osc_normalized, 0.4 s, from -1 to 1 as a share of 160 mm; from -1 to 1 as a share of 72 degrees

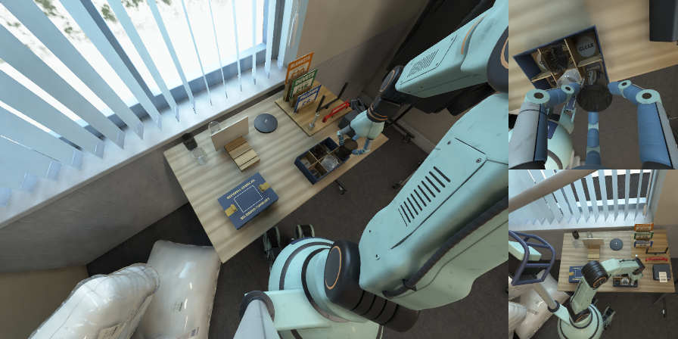R 363 -184 148, -2 0 -100, -30 -95 0, 48, tips 0 -30 146, 28 17 146, -28 17 146. Base. Camera 35 206 690, 42 -3 -91, -7 -100 0

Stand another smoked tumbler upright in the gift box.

[0.003, 0.006, -0.252, 0.000, 0.000, 0.000, 0.53, 0.000, 0.000, 0.000, 0.000, 0.000, 0.000, 0.000, 0.000, 0.000, 0.000, 0.000, 0.000]
